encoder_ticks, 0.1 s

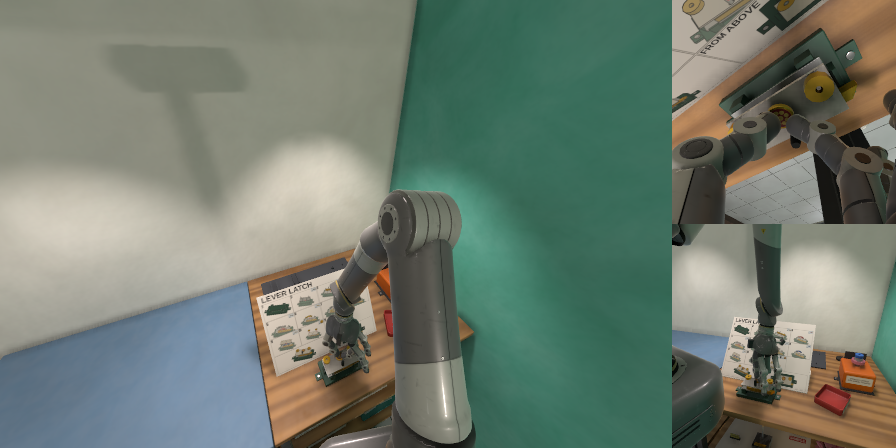R joints 9 33 17 128 -18 33 120, 425 65 84, -15 7 -99, -39 -92 0, 4, tips 0 -15 176, 30 95 176, 0 12 179, -30 95 176. Torso joints 817. Base. Camera 28 143 905, 82 -13 -56, -15 -99 0
2152,2420,2245,3509,1842,2423,3409,4,0,-15,176,30,95,176,0,12,179,-30,95,176,817,0,0,2048

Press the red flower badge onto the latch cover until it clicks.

2145,2430,2238,3508,1840,2412,3415,0,0,-3,171,30,95,176,0,-8,170,-30,95,176,817,0,0,2048
